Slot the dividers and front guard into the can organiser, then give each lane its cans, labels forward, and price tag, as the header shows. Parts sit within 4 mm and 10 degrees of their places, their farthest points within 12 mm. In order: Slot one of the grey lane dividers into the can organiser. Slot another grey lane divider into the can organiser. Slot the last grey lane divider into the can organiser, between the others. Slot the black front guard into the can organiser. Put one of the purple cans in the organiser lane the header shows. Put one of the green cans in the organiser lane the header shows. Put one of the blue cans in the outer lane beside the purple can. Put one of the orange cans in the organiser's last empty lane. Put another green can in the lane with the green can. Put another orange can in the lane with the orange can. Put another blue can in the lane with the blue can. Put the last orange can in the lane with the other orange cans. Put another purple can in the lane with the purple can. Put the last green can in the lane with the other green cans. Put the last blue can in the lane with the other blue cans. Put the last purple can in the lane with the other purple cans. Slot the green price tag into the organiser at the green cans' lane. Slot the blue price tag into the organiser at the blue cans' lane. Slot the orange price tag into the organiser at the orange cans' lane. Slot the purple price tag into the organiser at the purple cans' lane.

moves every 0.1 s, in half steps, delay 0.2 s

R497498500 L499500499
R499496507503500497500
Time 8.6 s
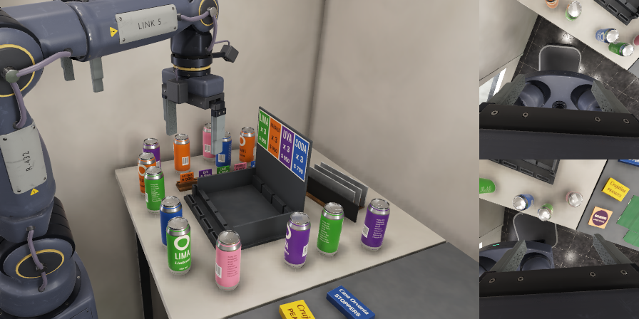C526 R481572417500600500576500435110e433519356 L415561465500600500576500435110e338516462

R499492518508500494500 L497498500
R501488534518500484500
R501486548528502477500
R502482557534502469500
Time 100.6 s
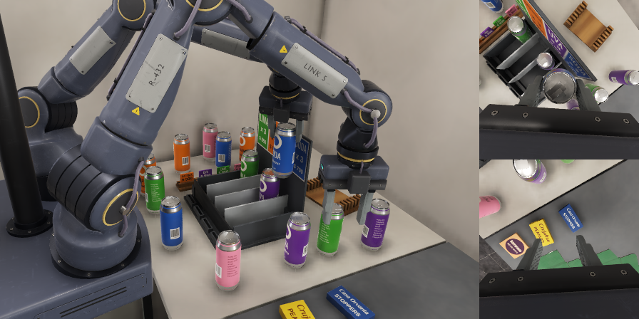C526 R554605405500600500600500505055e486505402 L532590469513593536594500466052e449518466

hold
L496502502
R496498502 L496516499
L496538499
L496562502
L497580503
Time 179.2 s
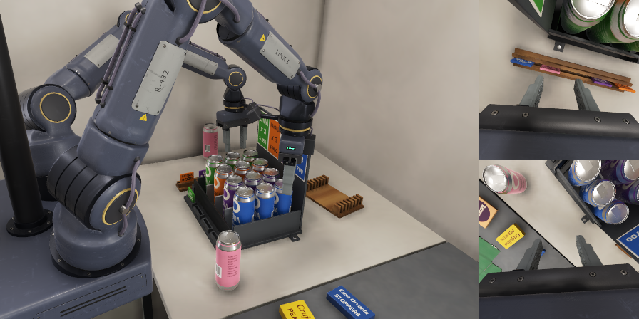C526 R531605438500600500521500598055e482502395 L504632540505599491416499446050e429544534

L551520518
L530510509
L511502502
hold
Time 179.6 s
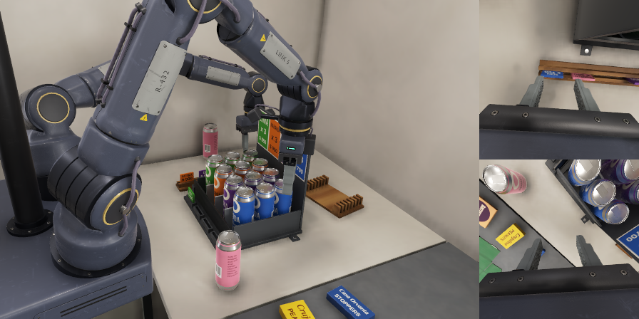C526 R531605438500600500521500598055e482502395 L518639546504599490410499457050e443559530

hold
L500508500501502499500
L500520500
L500534500
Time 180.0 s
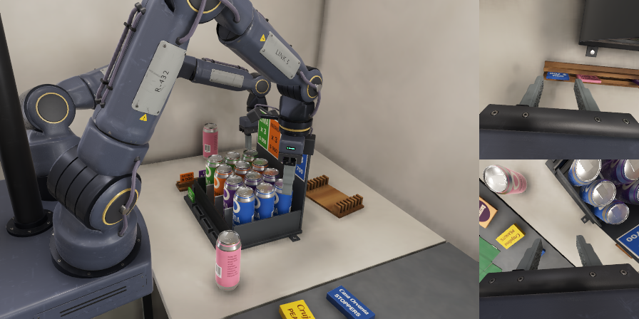C526 R531605438500600500521500598055e482502395 L520639546505599491410500457050e444561529

L499542499
L500540497
L499526499
L499514499
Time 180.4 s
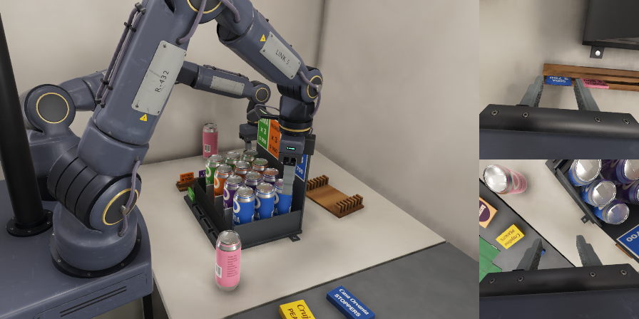C526 R531605438500600500521500598055e482502395 L520647546505599491409500458050e445565529

hold
L499498499
hold
hold
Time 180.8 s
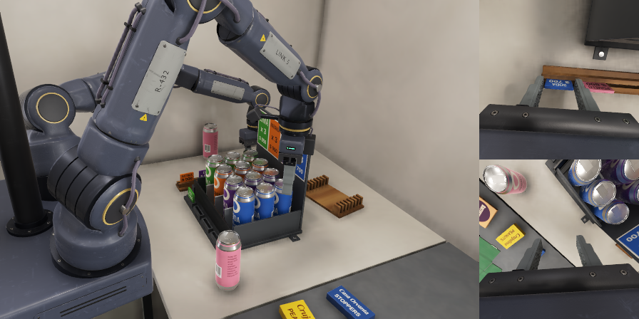C526 R531605438500600500521500598055e482502395 L520650547505599491409500458050e446567529

hold
L499498499500500500460
L499498499500500500460
L499498499500500500460
L497498497500500500460
L497498497500500500490
L499498499500500500490
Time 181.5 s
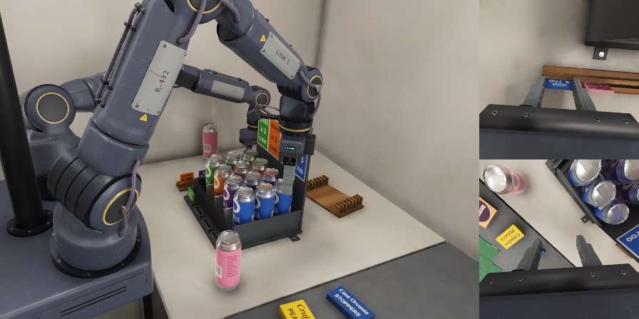C526 R531605438500600500521500598055e482502395 L520650547505599491409500458043e446567529

L497490500500500500490
L499476499
L499450499
L499424499
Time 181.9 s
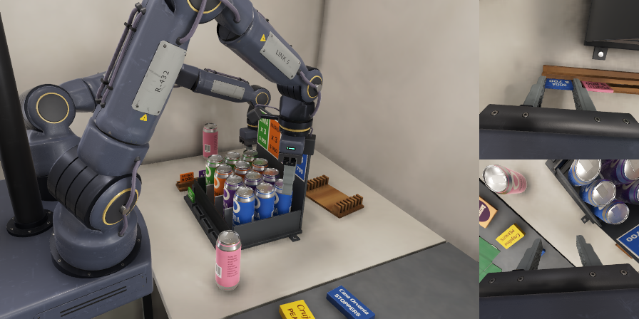C526 R531605438500600500521500598055e482502395 L520649547505599491409500458043e446567529

L499402499500494500500
L497392497500486500500e489450495
L497384497500476500500e490450493
L497386497500466500500
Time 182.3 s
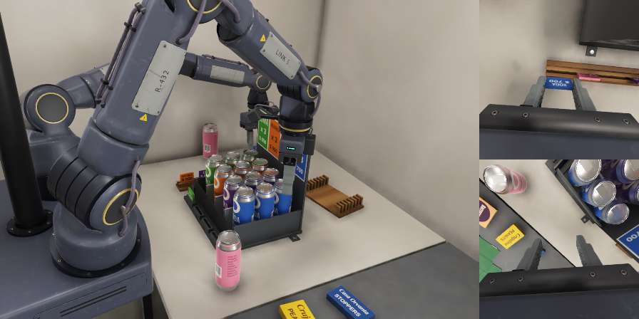C526 R531605438500600500521500598055e482502395 L520633547505599491411500455043e445559528

L496382496500456500500
L490384493499450501500
L484386488499448501500
L477396481500446500500
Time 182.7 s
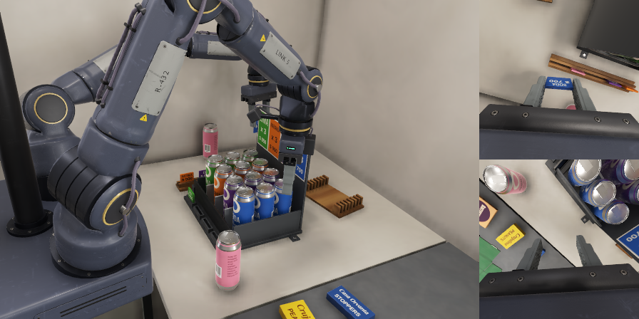C526 R531605438500600500521500598055e482502395 L520609546507599493425501434043e441547526

L465418470500448500500
L452446460500450500500
L441486452499450501500
L435524447499448501500e432448499
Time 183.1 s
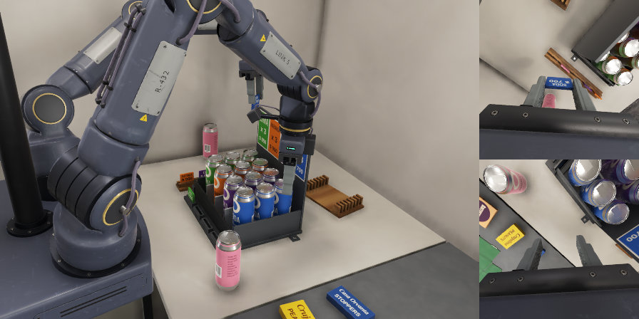C526 R531605438500600500521500598055e482502395 L515590542509599496455500411043e435533523

L432550441500446500500
L434560433500442500500
L441560423500442500500
L451552412499446501500
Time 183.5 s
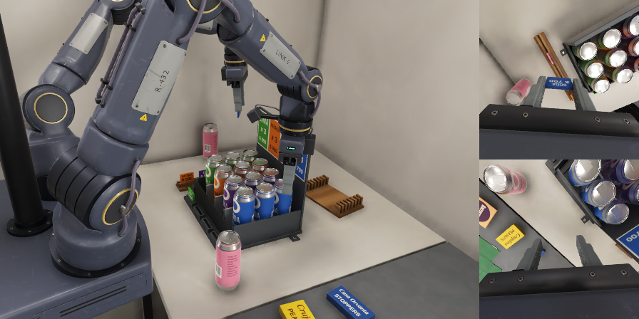C526 R531605438500600500521500598055e482502395 L502596531510599500490501400043e421521522

L459544404499450501500
L466532396499454499500
L474522390500464500500
L484512389500476500500
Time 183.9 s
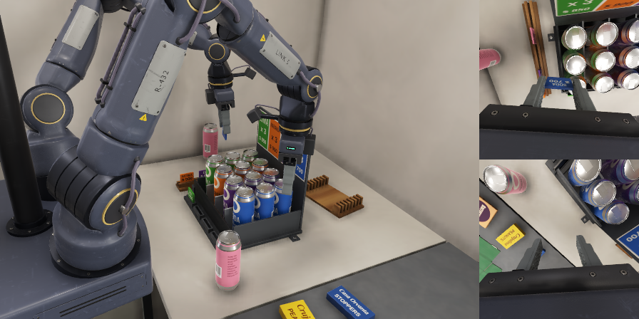C526 R531605438500600500521500598055e483502395 L492606513509599503527501404043e417513516

L494506387499486501500
L498500385
L501500385e533498465
L502502387e537502464
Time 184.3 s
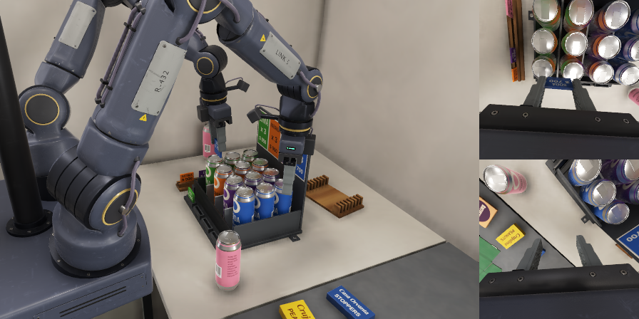C526 R531605438500600500521500598055e483502395 L490609490509599505542500409043e420509507

L504512391e544506459
L504526391e554508452
L503548398e562516449
L503566415e564526450
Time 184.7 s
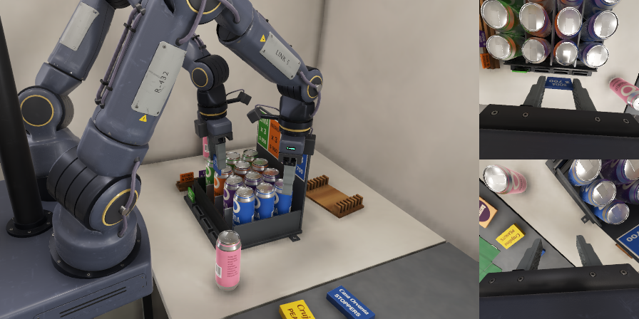C526 R531605438500600500521500598055e482502395 L491611467509600505542501409043e427508498

L501582438e565534454
L500590459e561538461
L498582479e552536472
L497560492e535528483
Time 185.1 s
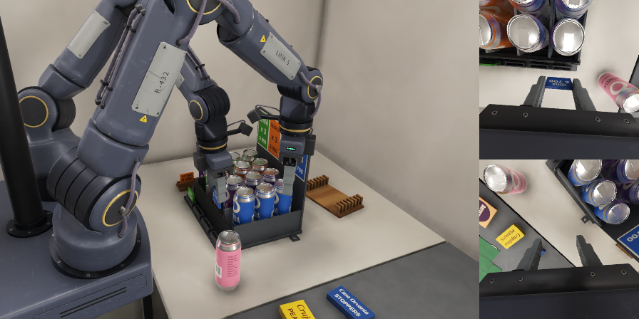C526 R531605437500600500521500598055e482502395 L491625451508600505542501409043e440513488

L497534497e520516491
Le508508497
hold
L499498501
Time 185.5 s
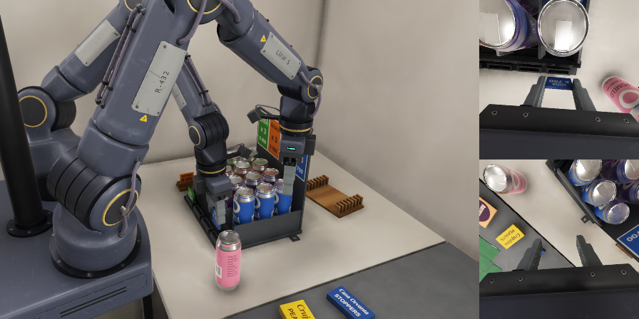C526 R531605437500600500521500598055e482502395 L491636450509600504542500409043e448519483

hold
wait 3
L496498502
hold
hold
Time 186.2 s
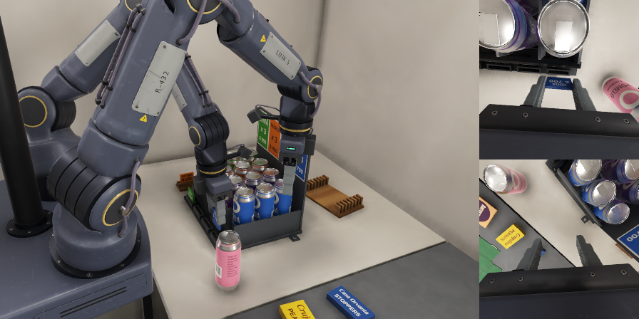C526 R531605437500600500521500598055e482502395 L491636450509600504542500409043e448519483

hold
L499512501501498499500
L499526501
L497538500
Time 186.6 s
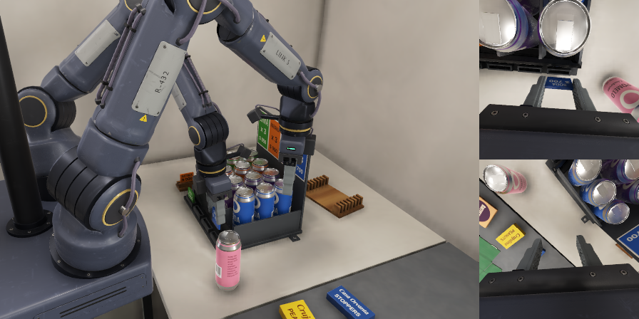C526 R531605437500600500521500598055e482502395 L491636450509600504542500409043e448519483

L497542500
L497540500
L497532500
L497528500
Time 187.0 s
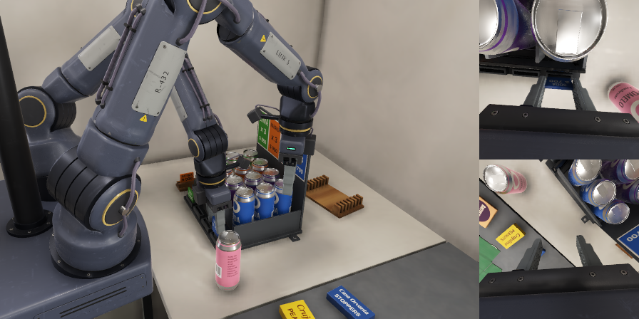C526 R531605437500600500521500598055e482502395 L491644450509599505543501410043e452522480

L497524500
L497514500
L497502500
hold
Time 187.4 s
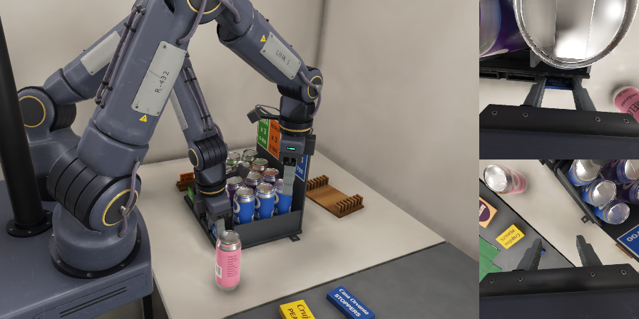C526 R531605437500600500521500598055e482502395 L491649450510599505543500410043e455526478

hold
hold
L497500500500500500510
L497500500500500500509
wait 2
L499490501
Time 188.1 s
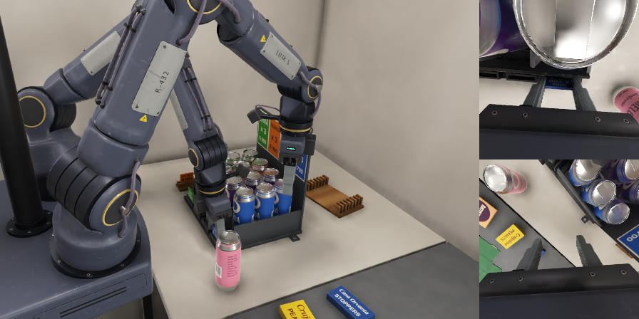C526 R531605437500600500521500598055e483502395 L491649450509599505543500410050e455526478

L499476501
L497452500
L496426502e463464531
L494406503e450456538
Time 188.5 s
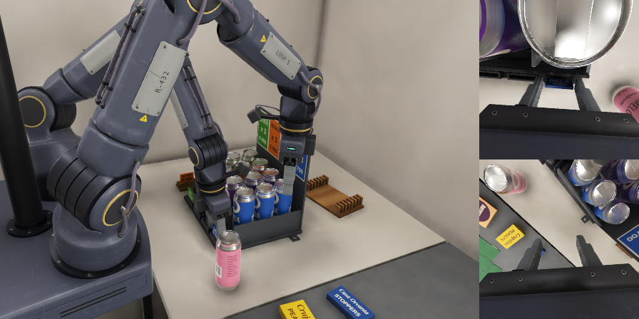C526 R531605437500600500521500598055e482502395 L491647450509599505543501410052e454525479

L493394504
L492388509
L489386512
L485390519
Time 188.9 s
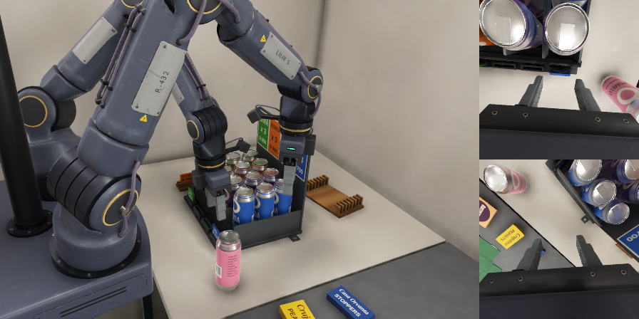C526 R531605437500600500521500598055e482502395 L491630451510599505543500410052e444516485

L480394527
L470406538500506500500
L460420551500514500500
L450444565500524500500
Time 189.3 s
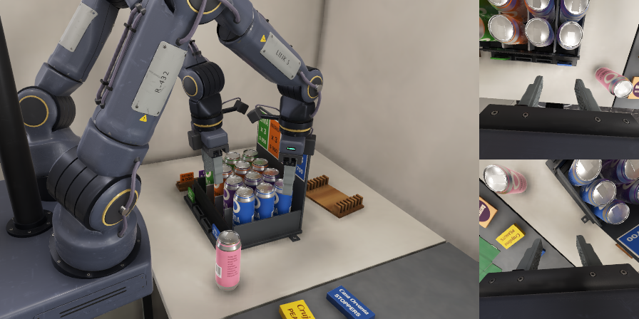C526 R531605437500600500521500598055e482502395 L488607454510599505543500410052e429506491

L442470580500534500500
L439494588500542500500
L442504594501548501500
L449506598501554501500
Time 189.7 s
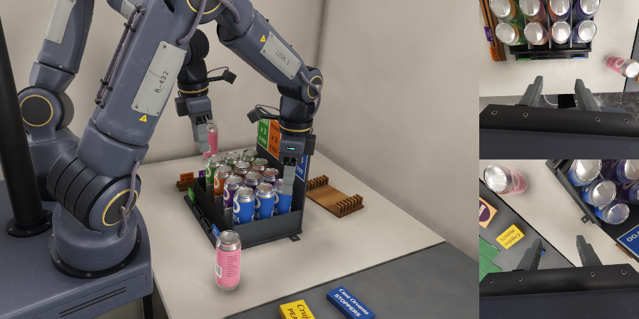C526 R531605437500600500521500598055e483502395 L479595467511599503528500404052e411501498

L456508602500558500500
L465510607500560500500
L474512610501562501500
L483522602501562501500e487518537
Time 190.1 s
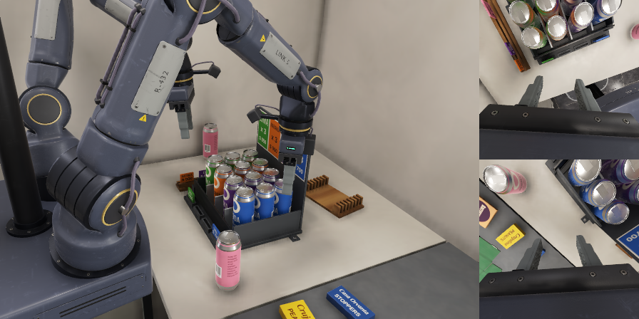C526 R531605438500600500521500598055e483502395 L469596487511599499492500400052e395501504

L487540592500560500500
L490562581500560500500
L493582562501558499500
L494598544503556500500
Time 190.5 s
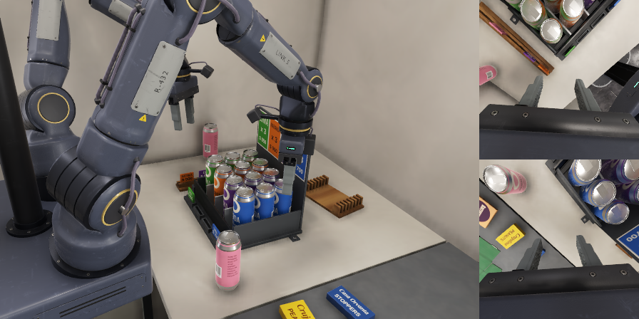C526 R531605438500600500521500598055e483502395 L465601508509599494451499413052e391504511

L494606530503552500500
L496604519501546499500
L496600510501538499500
L497584503500528500500
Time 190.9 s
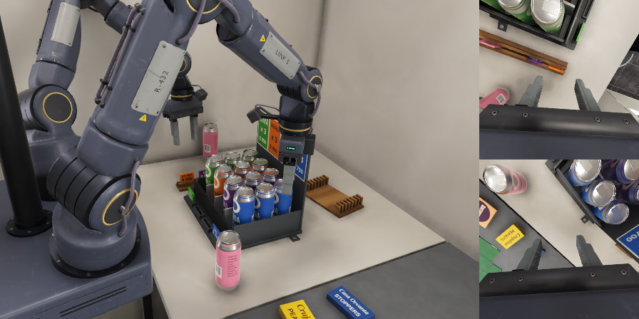C526 R531605438500600500521500598055e482502395 L464620519506599491422499438052e398514523

L497560500500518500500
L499532501501510499500
L499512499501504499500
hold
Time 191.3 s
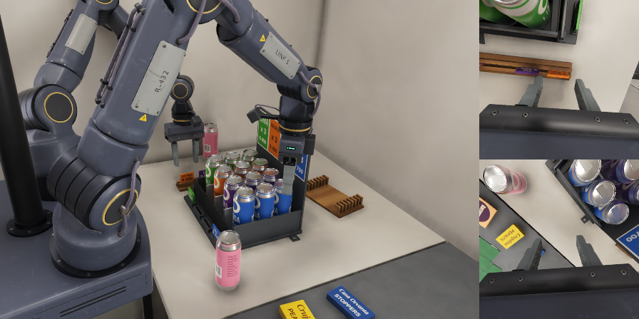C526 R531605438500600500521500598055e482502395 L464638520504599490410499456052e406524531

L499498499
hold
L499498499
L500496497500498500500
L501496496
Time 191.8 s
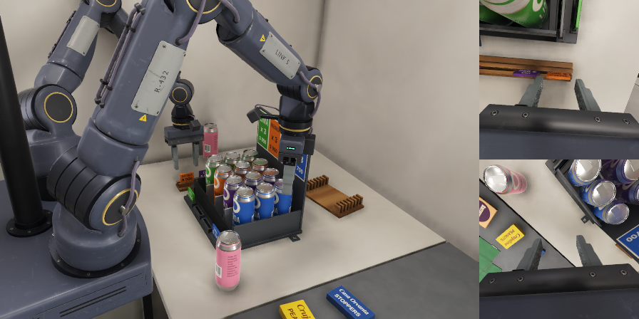C526 R531605438500600500521500598055e482502395 L464640520505599490409500458052e407525532

hold
hold
hold
hold
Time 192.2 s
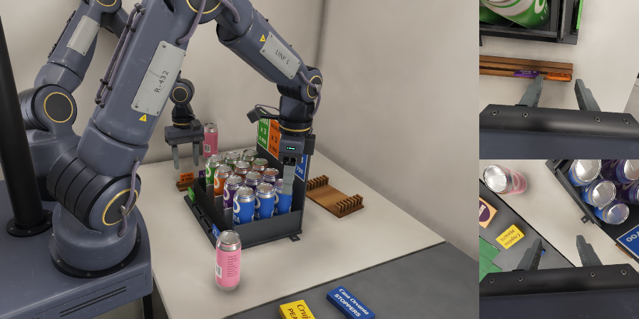C526 R531605438500600500521500598055e482502395 L464639520505599490410500457052e407524531

hold
hold
L500498497
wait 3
L499508499
L497520497
L499536499
L499544499
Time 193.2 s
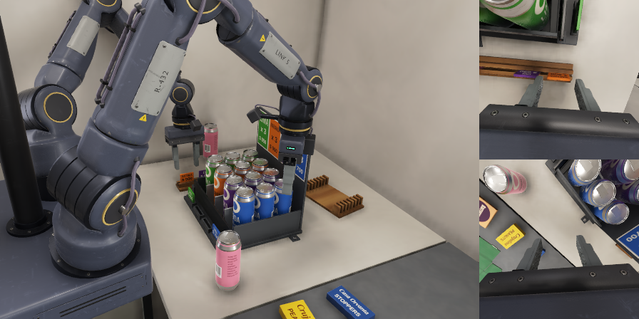C526 R531605438500600500521500598055e482502395 L464640520505599490410500457052e407525531

L499540499
L499526499
L499512499
L499504499
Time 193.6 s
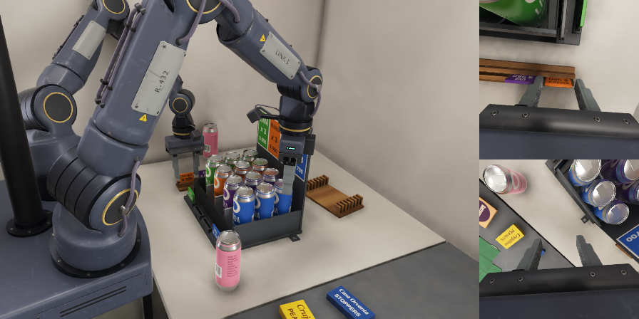C526 R531605438500600500521500598055e482502395 L464648520504599490410500457052e412529534

hold
hold
L499498499501500501460
L499498499501500501460
L499498499501502499460
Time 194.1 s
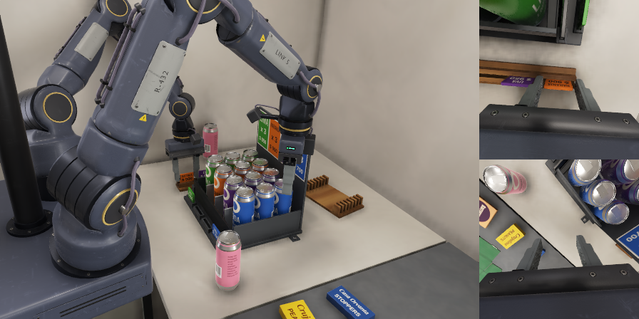C526 R531605438500600500521500598055e482502395 L464650520505599490410500457052e413530534

L499500499501500499460
L499500499500500500490
L499500499500500500490
L499496499500500500490e495506506
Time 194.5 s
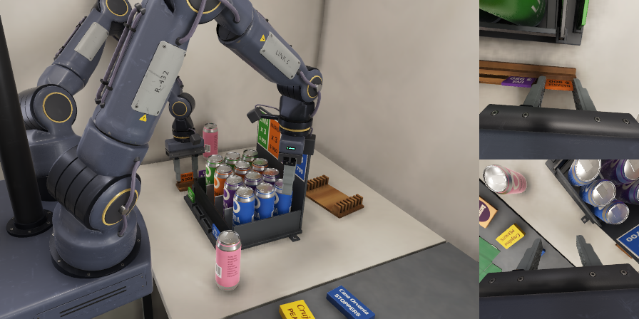C526 R531605438500600500521500598055e482502395 L464650520505599491410500457043e413530534

L499484499
L499466499500498500500
L500438494500484500500
L502418489500466500500
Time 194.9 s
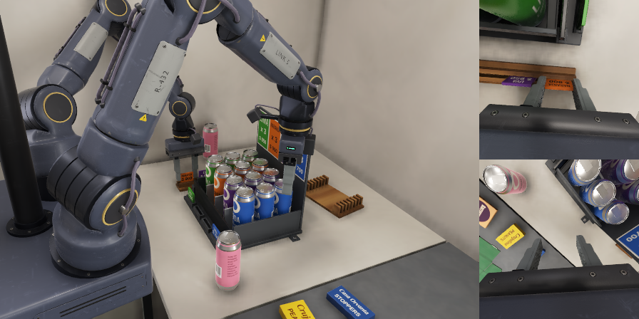C526 R531605438500600500521500598055e482502395 L464649520504600491410500457043e412530534

L508410477500450500500
L509416464500440500500
L514434450500436500500
L515452440500434500500
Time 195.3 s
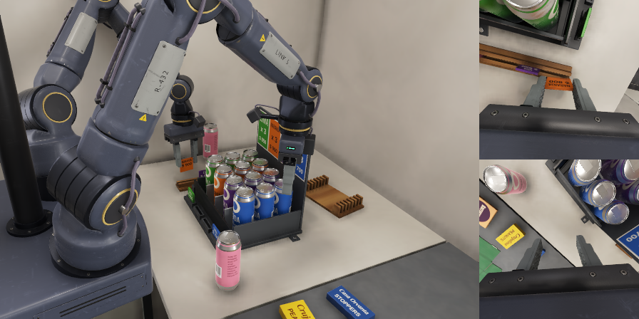C526 R531605438500600500521500598055e482502395 L465634518506600492421500439043e406520527

L519466433500432500500
L519478430499432499500
L522492427499432499500
L522504424500430500500
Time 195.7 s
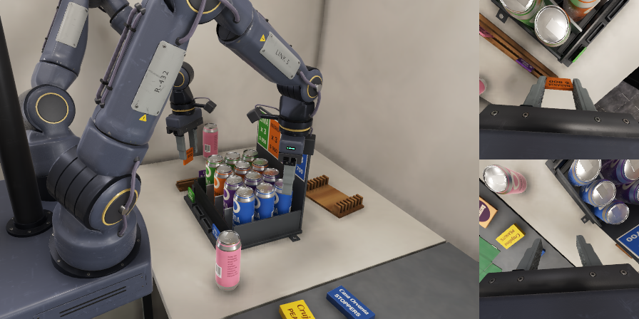C526 R531605438500600500521500598055e482502395 L468623507509600496457501410043e406510516

L525518424500432500500
L525530427500432500500
L525546427499436499500
L522554436500446500500
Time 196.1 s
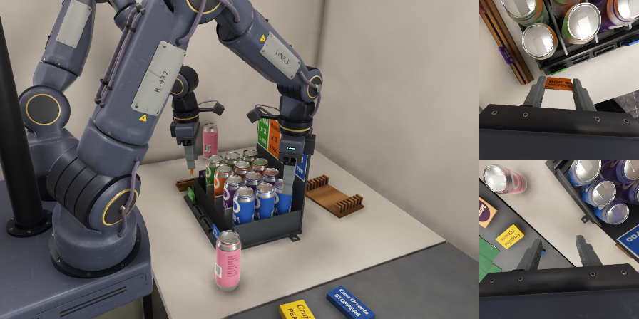C526 R531605438500600500521500598055e482502395 L473623492510599501503501400043e416507506

L513552457501462499500
L504540481501480499500
L498520496e518512498
Le506508508
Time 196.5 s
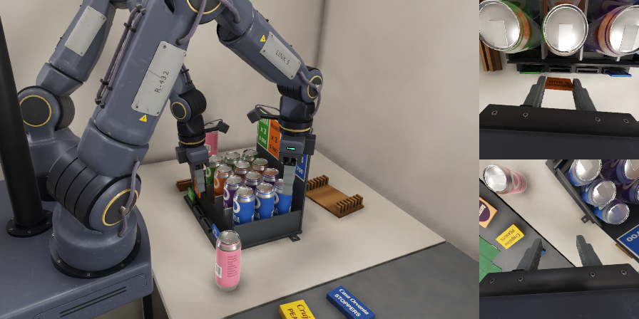C526 R531605437500600500521500598055e482502395 L477634479509599505539501408043e433510493

L499500501
hold
hold
hold
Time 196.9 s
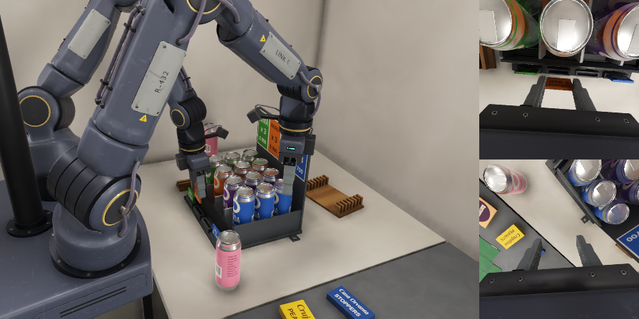C526 R531605438500600500521500598055e482502395 L477637479509599505542501409043e435511493

L499510499
L499524499499498499500
L499536501
L499540501
L499538499
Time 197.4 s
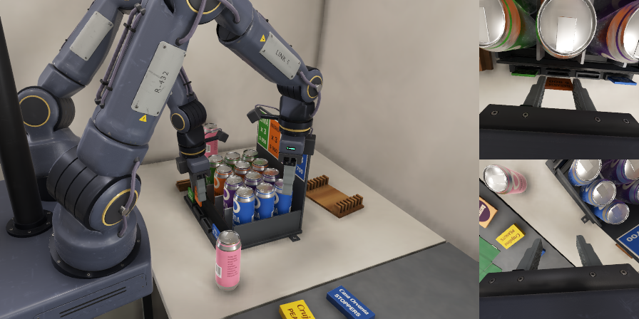C526 R531605437500600500521500598055e482502395 L478640479510599505543500409043e437512492

L497534500500500500500
L497528500
L496526499
hold
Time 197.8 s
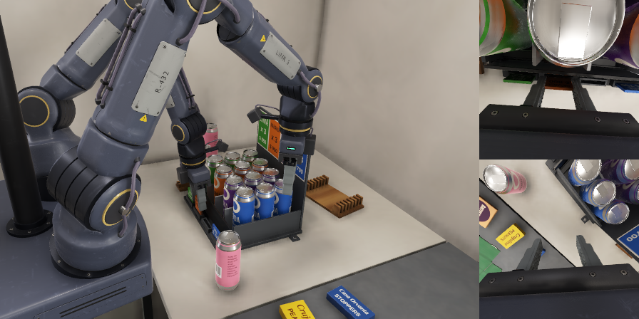C526 R531605438500600500521500598055e482502395 L478647479510599505543500410043e443516489

L496502499
hold
hold
hold
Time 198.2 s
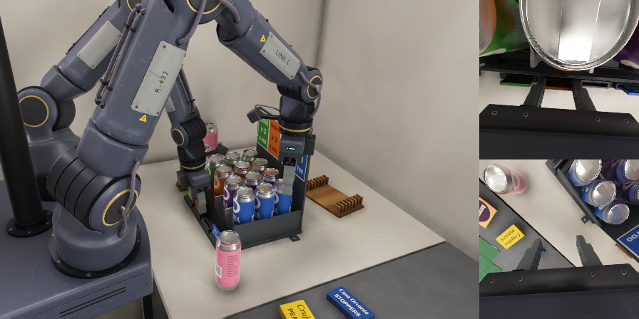C526 R531605438500600500521500598055e482502395 L478649479510599505543500410043e445518488

L496502499499500501510
hold
hold
hold
L499498499
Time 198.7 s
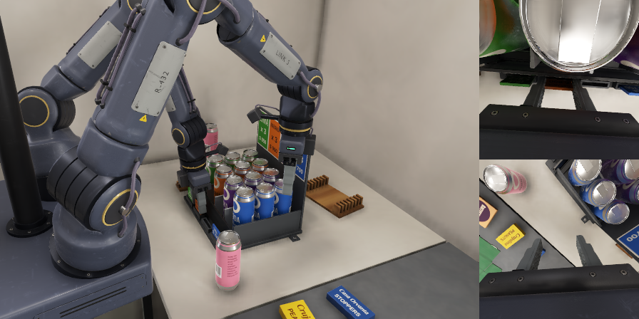C526 R531605437500600500521500598055e482502395 L478649479510599505543500409044e445518489

hold
L499490499
L497474500
L497450500500506500500
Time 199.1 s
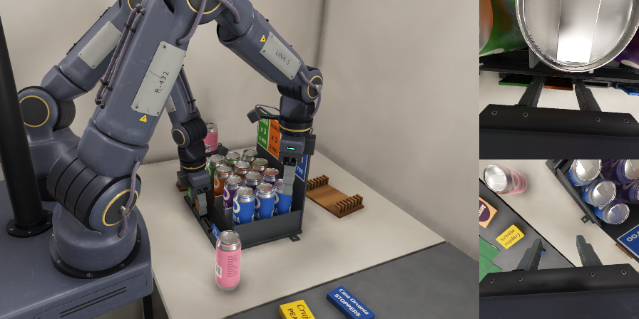C526 R531605437500600500521500598055e482502395 L478649479509599504543500410053e445518489

L497420503500518500500
L499400510500532500500
L501396517500544500500
L501400528500552500500
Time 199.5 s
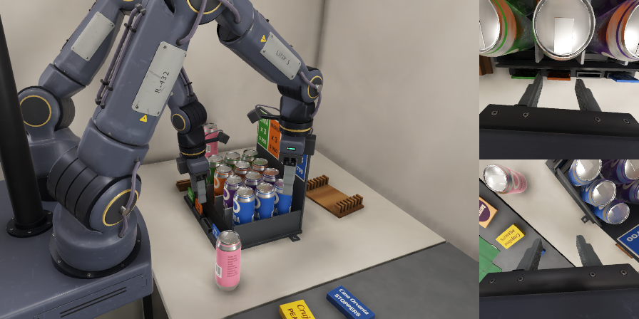C526 R531605437500600500521500598055e482502395 L478637479510599504535500406053e437513493

L500416538500554500500
L497438550500552500500
L499456562500554500500
L499478574499556501500
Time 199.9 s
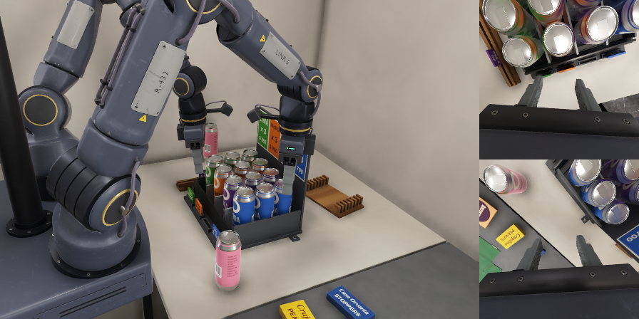C526 R531605438500600500521500598055e482502395 L478619486511599500500500400053e419507504

L500498582500560500500
L498514589500564500500
L497528593500568500500
L498542589500568500500
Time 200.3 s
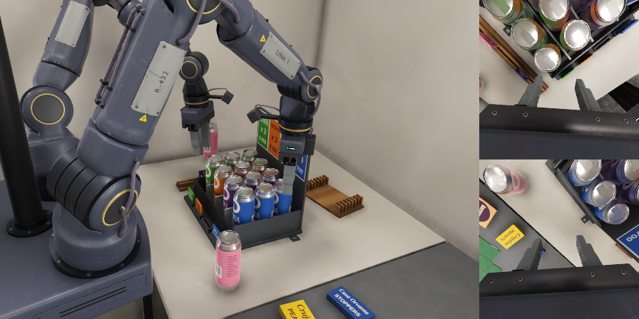C526 R531605438500600500521500598055e482502395 L478615501509599496461500408053e411509513

L498556589501566499500
L498568575501560499500
L496578557500552500500e516570556
L497576535500542500500
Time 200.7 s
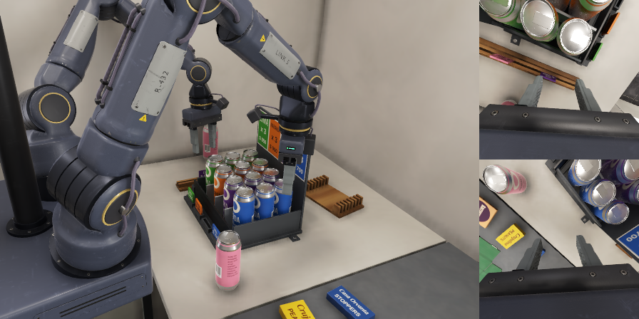C526 R531605438500600500521500598055e482502395 L478625520506599492424499435053e410519525

L498560517501526499500
L499534504501514499500
hold
hold
